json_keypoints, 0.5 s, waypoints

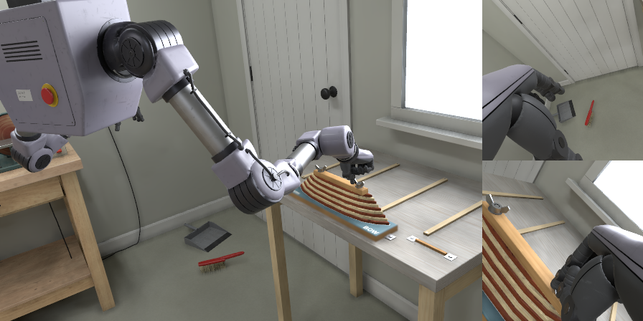R 515 -476 127, 17 -2 -99, 98 -11 17, 0, tips 21 44 80, 20 45 124, 5 43 75, -11 40 66, -27 38 60. L 459 354 294, 1 0 -100, -100 1 -1, 96, tips 15 12 123, 26 -105 124, 5 -106 125, -16 -106 122, -39 -100 104. Base. Camera -576 -797 661, 78 51 -36, 50 -86 -13
{"right": {"points": [495.2, -473.6, 245.7, 505.2, -474.9, 125.7, 524.8, -477.1, 129.0], "thumb": [20.7, 43.8, 80.3], "index": [20.2, 44.7, 123.6], "middle": [5.0, 43.4, 74.6], "ring": [-11.3, 39.7, 66.0], "little": [-27.1, 37.7, 59.6]}, "left": {"points": [458.0, 353.6, 413.6, 400.9, 354.8, 293.1, 516.9, 353.2, 294.0], "thumb": [15.0, 12.2, 123.0], "index": [25.9, -105.4, 124.4], "middle": [5.0, -106.2, 125.3], "ring": [-16.1, -106.3, 121.7], "little": [-39.3, -100.2, 103.7]}, "base": [0.0, 0.0, 0.000]}

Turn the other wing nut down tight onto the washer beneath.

{"right": {"points": [509.2, -483.2, 246.5, 519.6, -484.6, 126.5, 539.2, -486.8, 129.9], "thumb": [20.9, 44.0, 80.8], "index": [21.2, 52.5, 125.5], "middle": [5.0, 43.4, 75.0], "ring": [-11.2, 39.7, 66.6], "little": [-27.0, 37.9, 59.5]}, "left": {"points": [458.7, 353.4, 413.6, 401.6, 354.5, 293.1, 517.6, 352.9, 294.0], "thumb": [15.0, 12.0, 123.1], "little": [-39.7, -100.1, 103.8]}, "base": [0.1, 0.0, 0.000]}
